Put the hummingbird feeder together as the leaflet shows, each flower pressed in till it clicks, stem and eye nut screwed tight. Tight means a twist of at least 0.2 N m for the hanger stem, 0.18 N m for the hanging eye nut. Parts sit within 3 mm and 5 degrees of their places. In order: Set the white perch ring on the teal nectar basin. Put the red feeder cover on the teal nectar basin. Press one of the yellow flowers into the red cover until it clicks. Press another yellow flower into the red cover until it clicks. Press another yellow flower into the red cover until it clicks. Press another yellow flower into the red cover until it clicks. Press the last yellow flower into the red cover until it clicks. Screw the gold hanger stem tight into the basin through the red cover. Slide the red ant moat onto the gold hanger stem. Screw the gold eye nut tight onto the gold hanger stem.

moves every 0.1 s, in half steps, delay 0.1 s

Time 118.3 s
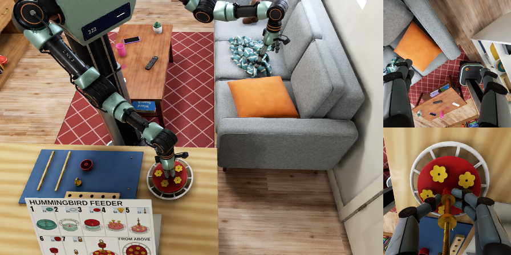C553 R470758388497600503512503401017t500483644i512516645m488517645e408684437 L581710511500600500434500425126t500575645i512426647m488426647e509667548

R498502506496604502500t500522489m500484494
R496502505496604502500
R496502505498604503500
R496502505498606503500
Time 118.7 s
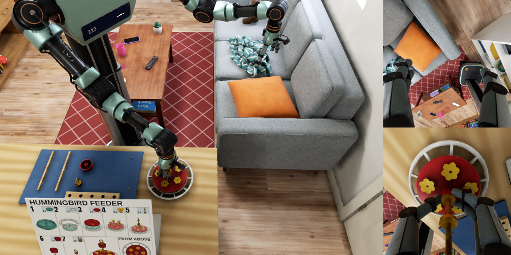C553 R470758388497600503439501421017t500483644i512516645m488517645e408684437 L581710511500600500434500425126t500575645i512426647m488426647e509667548

R496502505496604505500
R496502505496606505500
R495502504498606503500
R494502505496606502500
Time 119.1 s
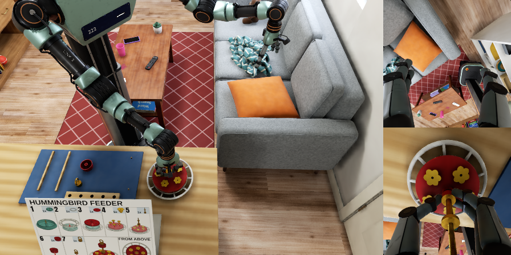C553 R470758388497600503401497487017t500483644i512517645m488518646e409683436 L581710511500600500434500425126t500575645i512426647m488426647e509667548

R494502505496598502500
R494502505498562503500
hold
hold
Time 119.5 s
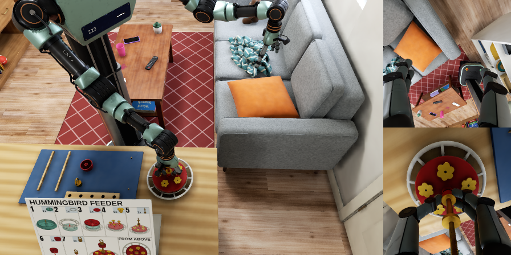C553 R470758388497600503409496542017t500483644i512517645m488518646e408683436 L581710511500600500434500425126t500575645i512426647m488426647e509667548

R494502508500500500500
hold
hold
R495498506
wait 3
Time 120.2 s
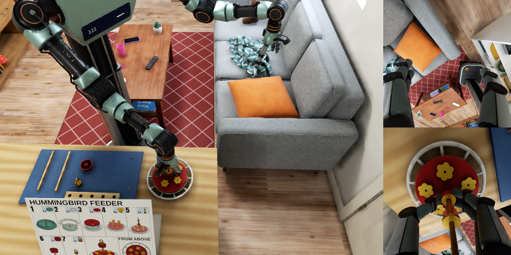C553 R470758388497600503409496542017t500483644i512517645m488518646e408683436 L581710511500600500433500425126t500575645i512426647m488426647e509667548

R495496506
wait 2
Ri500483494m500482493
Rt500520490i500484494m500483493
R495500506t500510496i500492497m500492497
R494502508500498500500t500499500i500500499m500501500
R494502508t500498500i500502500m500501500
Rt500498500i500502500m500502500
R495502506i500502500m500502500
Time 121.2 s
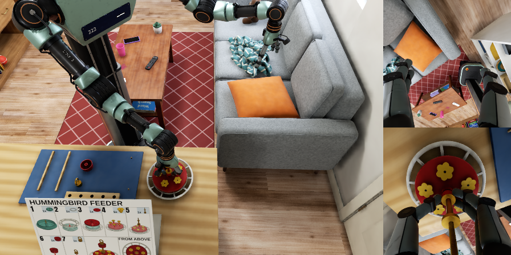C553 R470758388497600503409496541020t500481644i512518645m488519646e408683436 L581710512500600500434500425126t500575645i512426647m488426647e509667548

hold
hold
hold
R497498508500474500500
